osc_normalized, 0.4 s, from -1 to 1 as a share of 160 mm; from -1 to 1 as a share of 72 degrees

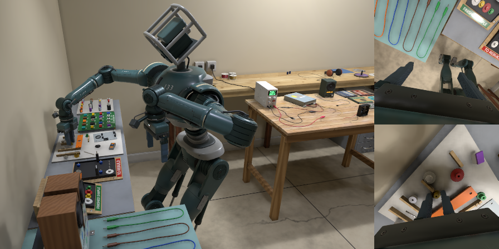R 495 -361 26, 0 0 -100, -71 -70 0, 22. L 283 289 232, 0 0 -100, 0 -100 0, 110. Base. Camera 647 1144 755, -45 -79 -41, -87 49 0

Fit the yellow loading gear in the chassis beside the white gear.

[0.000, 0.000, 0.000, 0.000, 0.000, 0.007, 0.84, 0.000, 0.000, 0.000, 0.000, 0.000, 0.000, -1.00, 0.000, 0.000, 0.000]
